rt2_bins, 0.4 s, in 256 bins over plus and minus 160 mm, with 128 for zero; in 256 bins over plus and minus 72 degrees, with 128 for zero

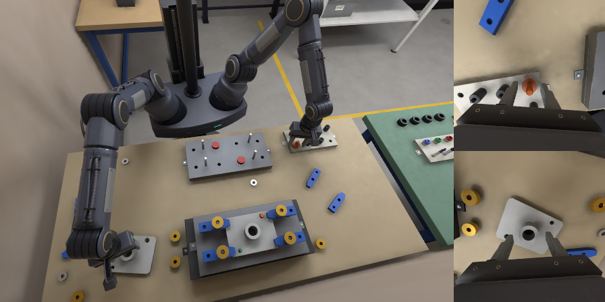R 611 -390 64, 0 0 -100, 14 -99 0, 68. L 413 340 42, 0 0 -100, -40 -92 0, 48. Base. Camera 769 -155 833, -45 21 -87, 34 94 6

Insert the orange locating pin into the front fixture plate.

0 128 128 128 128 128 128 98 127 128 124 128 128 128 236 128 128 128
